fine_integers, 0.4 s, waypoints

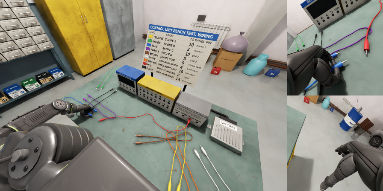R 380 -486 187, 2 5 -100, 87 -50 0, 81, tips 13 -10 103, 18 89 104, 3 90 105, -11 90 102, -24 88 86. L 223 572 7, 3 -22 -98, -99 -11 0, 0, tips 16 -29 90, 15 -47 91, 6 -37 58, -8 -33 52, -17 -33 47. Base. Head 35 46. Camera 116 46 605, 57 40 -72, 57 -82 0
37981,-48603,18736,-26932,-15614,-676,8060,1255,-1047,10325,1773,8906,10425,334,8965,10526,-1052,8996,10216,-2366,8788,8574,22264,57248,707,22234,-19923,2488,35,1565,-2905,8963,1550,-4719,9114,557,-3680,5820,-844,-3334,5240,-1743,-3286,4723,0,0,0,6094,8021

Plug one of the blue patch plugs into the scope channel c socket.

37953,-48620,18734,-26925,-15610,-661,8060,1252,-1034,10329,1776,8898,10428,329,8961,10529,-1056,8989,10218,-2368,8783,8577,23466,56960,4633,23176,-18406,2174,0,1757,-4963,7649,2046,-2679,7477,557,-3680,5520,-844,-3334,5040,-1743,-3286,4523,-20,-9,1,6064,8021
